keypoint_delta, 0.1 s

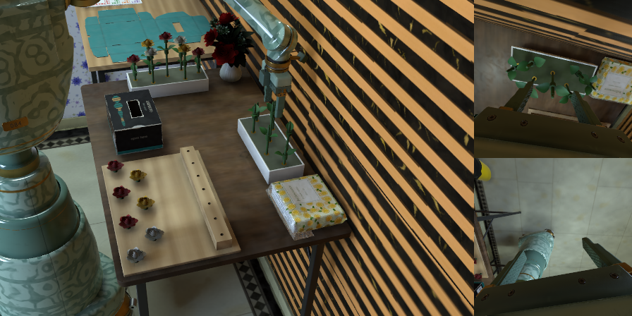R -632 757 746, 0 100 0, -83 0 -55, 110. L 136 863 1329, -1 100 -1, 31 0 -95, 75. Base. Camera 1040, 2 62 78, 100 -4 0

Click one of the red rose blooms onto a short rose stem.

R500500500 L491473495493500516508500485 B500500500
